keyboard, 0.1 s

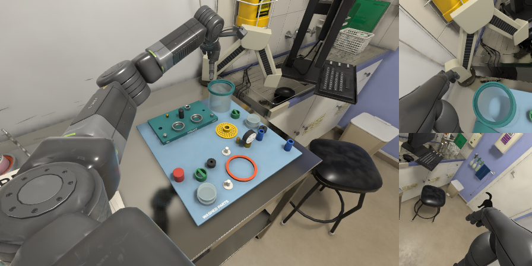R 537 69 -56, 0 100 0, 66 0 75, 96, tips 15 -12 123, 21 106 124, 4 106 125, -13 107 122, -28 104 102. L 55 360 712, 0 100 0, -15 0 -99, 96, tips 15 35 108, 21 -128 109, 4 -128 110, -12 -129 106, -30 -124 85. Base. Head 41 45. Camera 552, 0 71 70, 100 0 0

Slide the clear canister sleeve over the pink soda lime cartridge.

L> d11 f12 w2 q1
